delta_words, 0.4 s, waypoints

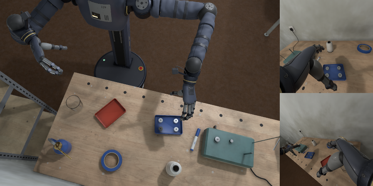R -329 752 447, 84 55 -4, -4 0 -100, 96, tips 15 -12 123, 21 106 124, 4 106 125, -13 107 122, -28 104 102. L 193 939 292, -41 88 -26, -29 14 95, 96, tips 15 26 116, 21 -119 116, 4 -119 117, -13 -120 114, -28 -117 93. Camera 1153, 1 93 36, 100 -1 0

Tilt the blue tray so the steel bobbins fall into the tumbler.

R right 0 L left 7 down 157 near 48 tipaway 7 cw 18 tipright 11t500500500i500500500m500500500r500500500l500500500
